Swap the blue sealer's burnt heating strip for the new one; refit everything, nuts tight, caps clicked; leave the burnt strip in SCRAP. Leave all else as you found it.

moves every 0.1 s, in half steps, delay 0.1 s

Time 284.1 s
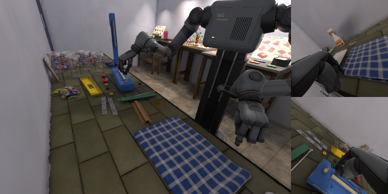C530 R470572448490599505407493463000t516540624i524555626m506554624r486542556e550552523 L578582324489594468530534589000t524456581i524453624m506456575r487459567e682545375

R500496500
hold
hold
hold
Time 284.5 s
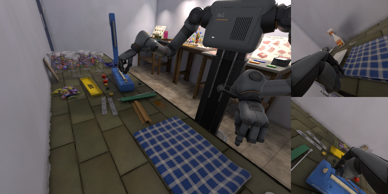C530 R470571448490599505407493463000t516540624i524555626m506554624r486542556e550552523 L578582324489594468530534589000t524456581i524453624m506456575r487459567e682545375

R499496503503500501500
R499494503
R500492500504500500500
R501492497504500500500
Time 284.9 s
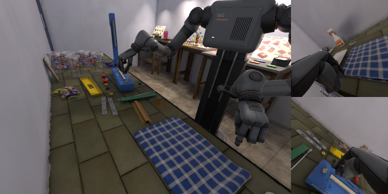C530 R470570449490599507407493463000t516540624i524555626m506554624r486542556e549552523 L578582324489594468530534589000t524456581i524453624m506456575r487459567e682545375

R500492500
R500492504503500501500
R499492503503500503500
R502492499
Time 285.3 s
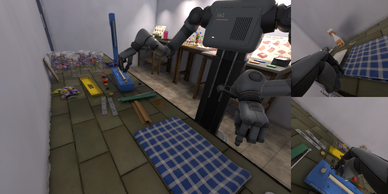C530 R470569449488599509407493463000t516541624i524555625m506554624r486542556e549552523 L578582324489594468530534589000t524456581i524453624m506456575r487459567e682545375

R500492500503500501500
R498492505504500500500
R498492505
R500492500503500501500
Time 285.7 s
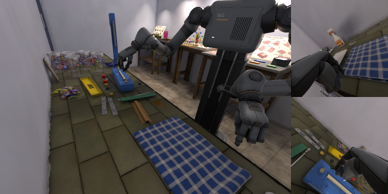C530 R470567449488599511408493463000t516541624i524555625m506554624r486542556e548551523 L578582324489594468530534589000t524456581i524453624m506456575r487459567e682545375

hold
hold
hold
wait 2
R498486501
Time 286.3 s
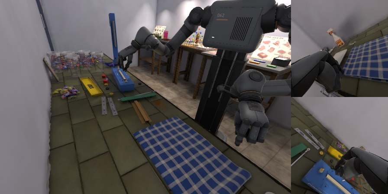C530 R470566449487598512408493462000t516541624i524555625m506554624r486542556e547551522 L578582324489594468530534589000t524456581i524453624m506456575r487459567e682545375

R493476499
R481482490497498499500
R465498482495496498500
R443516471493494499500
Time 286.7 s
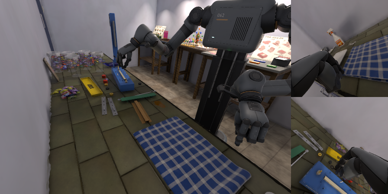C530 R467563448488599511408493462000t516541624i524555625m506554624r486542556e544550520 L578582324489594468530534589000t524456581i524453624m506456575r487459567e682545375

R427532462492494497500
R416540458490494496500t503512496i499490496m500496498
R409544455488492496500t503514495i499489496m500495497
R406546453488492496500t503515495
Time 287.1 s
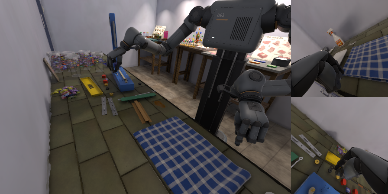C530 R454569441491599505409493459000t516541624i524555625m506554624r486542556e539547512 L578582324489594468530534589000t524456581i524453624m506456575r487459567e682545375

R406544453488492496500t503516494i499489496m500494497
R416538458488494498500m500495497
R429534464489494500500
R450524472492496501500
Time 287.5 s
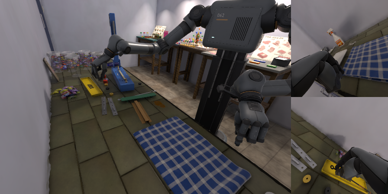C530 R433579430495600496412493454000t516541624i524555625m506554624r486542556e528539495 L578582324489594468530534589000t524456581i524453624m506456575r487459567e682545375

R467514483496498500500
R484508493498498501500
hold
Rt503511497i499490497m500497499r500501500
